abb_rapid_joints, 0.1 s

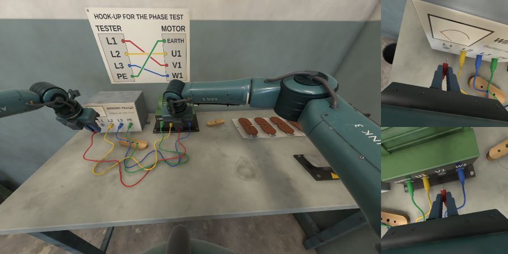R joints 103 8 -103 77 -99 73 -107, 578 13 64, 43 0 -90, -1 -100 -1, 11. L joints 113 58 -117 88 -90 61 -152, 583 371 65, 42 -1 -91, -2 -100 0, 11. Torso joints 247. Base. Head -4 35. Camera 117 -6 391, 81 -6 -58, -7 -100 0
T_ROB_R: MoveAbsJ [103.3,8.0,-103.4,77.0,-98.5,72.8,-107.5], vmax, fine, tool0;
T_ROB_R: g_MoveTo 11.0;
T_ROB_L: MoveAbsJ [113.0,58.4,-117.0,87.6,-89.6,61.1,-151.7], vmax, fine, tool0;
T_ROB_L: g_MoveTo 11.0;
Set_torso [246.7];
Set_base [0.0,0.0,0.0];
Set_head [-4.0,35.5];

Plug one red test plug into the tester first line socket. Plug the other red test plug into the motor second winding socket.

T_ROB_R: MoveAbsJ [102.2,7.1,-103.3,72.4,-97.4,72.8,-111.5], vmax, fine, tool0;
T_ROB_R: g_MoveTo 0.0;
T_ROB_L: MoveAbsJ [111.3,56.4,-116.5,83.4,-88.3,60.3,-153.8], vmax, fine, tool0;
T_ROB_L: g_MoveTo 0.5;
